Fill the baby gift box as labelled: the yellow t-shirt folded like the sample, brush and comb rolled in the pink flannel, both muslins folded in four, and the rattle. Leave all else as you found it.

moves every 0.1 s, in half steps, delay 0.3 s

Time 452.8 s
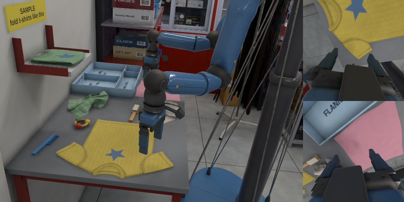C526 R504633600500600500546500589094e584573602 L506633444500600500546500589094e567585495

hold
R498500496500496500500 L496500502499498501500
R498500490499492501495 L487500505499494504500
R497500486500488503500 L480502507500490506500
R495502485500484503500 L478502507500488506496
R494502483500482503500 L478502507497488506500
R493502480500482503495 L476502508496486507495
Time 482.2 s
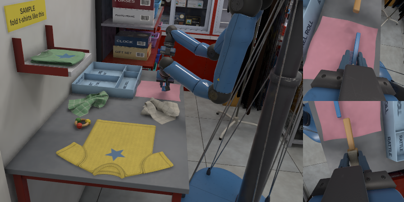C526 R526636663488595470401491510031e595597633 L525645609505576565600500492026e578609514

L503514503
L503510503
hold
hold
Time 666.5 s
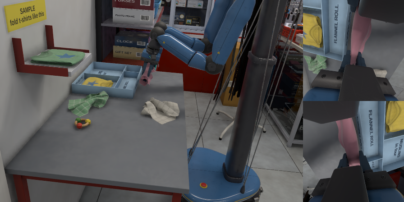C526 R500626629477597493403478509035e585593655 L496626599480597511597521491021e577593563

R452498502500498506500 L446496503499498507500
R458498502500498506500 L452496502499496507500
R462502500502498504500 L458500502502496507500
R466506502502496504500 L462504503502498507500
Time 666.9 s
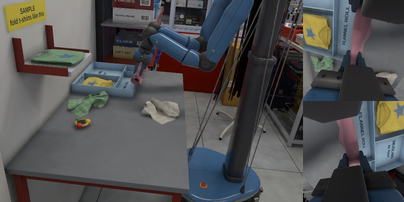C526 R488626629474596494404475509035e577591654 L484626600477597511597524491021e570591565

R467514500500496506500 L465512503502498507500
R469522501500498506500 L465520503500498508500
R470528503502498507500 L466524502502498510500
R472530501502498507500 L469528501502498510500
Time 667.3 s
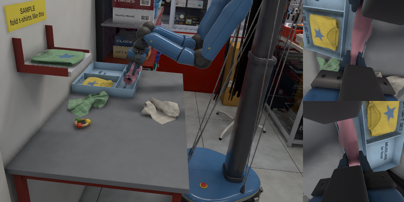C526 R479626630470595494405471508035e572589653 L475627600473596511596528492021e564589567

R475530501500498506500 L473528503
R477530501502498504500 L476526503500498506500
R483526501502498504500 L479522502502498507500
R487520499 L483518501
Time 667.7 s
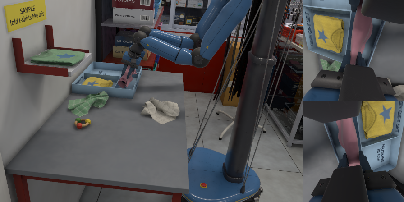C526 R471632630465594494406466508035e569588653 L468632601467594511594534492021e562588567

R496512499500498503500 L490508499500498503500
R501504499
R503502500 L500498500
hold
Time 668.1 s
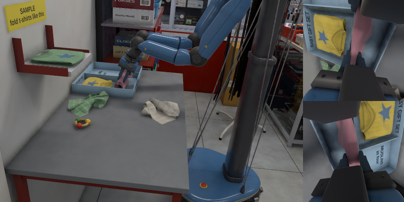C526 R467637631462592494407463508035e567587652 L463638601464593512593537492021e560587568

hold
hold
hold
hold
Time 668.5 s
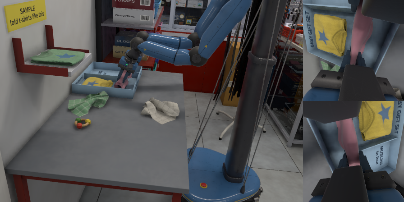C526 R466638631461592494408462508035e567587653 L463638601464593511593537492021e559586568

R504502498 L500498500500500503500
R503510500500500506500 L499506499500500508500
R501520499502500513500 L497516500502498515500
R503524500503498514500 L500520500502498515500
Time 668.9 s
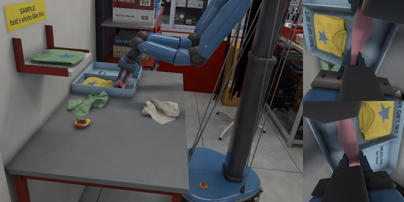C526 R466638631461592494408462508035e567587653 L463638601464593511593537492021e559587568

R504522498502498513500 L500518500502498515500
R506520500502498507500 L503516500
R506518500 L503512500
R506516500 L501512501
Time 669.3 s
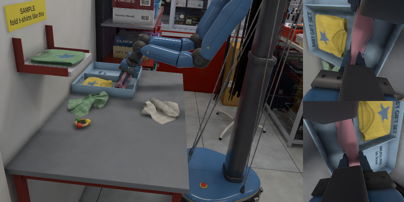C526 R466641631453588495412453507035e572589653 L462642601455589512589546493021e565589566

R506514500 L501510501
R508512500500500497500 L503508500501500499500
R510512498501498496500 L506506500500500497500
R511510499501498493500 L508504500501498496500
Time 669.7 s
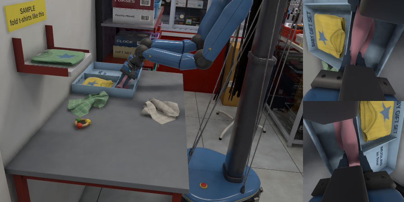C526 R467644631451587495413451507035e573589653 L463645601453587512587548493021e566589566

R511508499500498492500 L508504500500498494500
R514508499501498490500 L510504501500500492500
R517508499499500489500 L511502499499500489500
R515506498499500486500 L511502499501498487500
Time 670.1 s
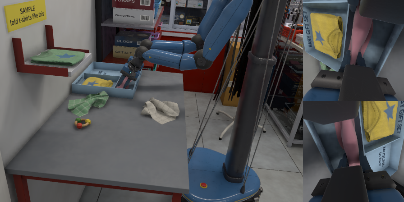C526 R468646630454588495412454507035e573589653 L464647601455589512589546493021e565589566

R514506499501498484500 L511502499499498486500
R513508498499498483500 L510504501499498483500
R513510498498498482500 L508506500499498483500
R511512499499498480500 L506508500499500483500
